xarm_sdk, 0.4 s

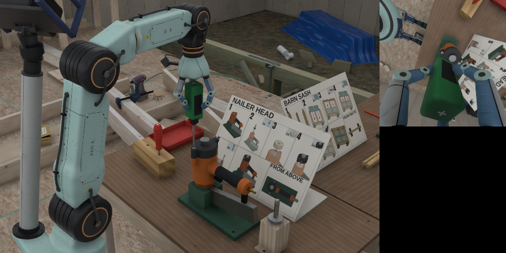R 377 61 393, 1 -1 -100, 100 -5 1, 42, tips 0 -27 145, 26 15 145, -25 15 146. Base. Camera -374 -888 971, 54 70 -48, 79 -61 -1
arm.set_servo_cartesian([376.9, 60.8, 393.3, 179.2, 0.5, 87.0])
arm.set_gripper_position(248)
arm.move_thumb(0.0, -27.0, 145.4)
arm.move_index(25.8, 15.3, 145.3)
arm.move_middle(-25.0, 15.1, 145.6)
base.move(0.0, 0.0, 0.0)

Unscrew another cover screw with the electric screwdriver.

arm.set_servo_cartesian([376.8, 60.9, 389.3, 179.3, 0.6, 87.0])
arm.set_gripper_position(160)
arm.move_thumb(0.0, -0.2, 132.6)
arm.move_index(-14.4, -4.4, 116.6)
arm.move_middle(15.9, -2.8, 117.5)
base.move(0.1, 0.1, 0.0)
